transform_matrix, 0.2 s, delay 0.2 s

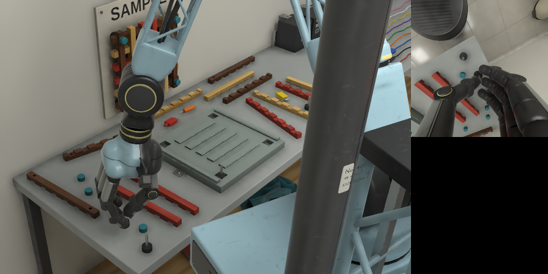R 441 246 926, 4 17 -99, 17 97 17, 1, tips 0 -11 176, 30 7 177, 0 13 179, -30 7 177. Camera -377 513 1676, 73 -40 -56, -47 -88 2
matrix: -0.984 0.173 0.039 0.441 0.177 0.970 0.167 0.246 -0.009 0.172 -0.985 0.926; gripper: 0.001; thumb: 0.000 -0.011 0.176; index: 0.030 0.007 0.177; middle: 0.000 0.013 0.179; ring: -0.030 0.007 0.177

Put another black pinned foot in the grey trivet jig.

matrix: -0.956 0.288 0.055 0.509 0.293 0.941 0.168 0.193 -0.004 0.177 -0.984 0.940; gripper: 0.000; thumb: 0.000 -0.004 0.173; middle: 0.000 0.004 0.176
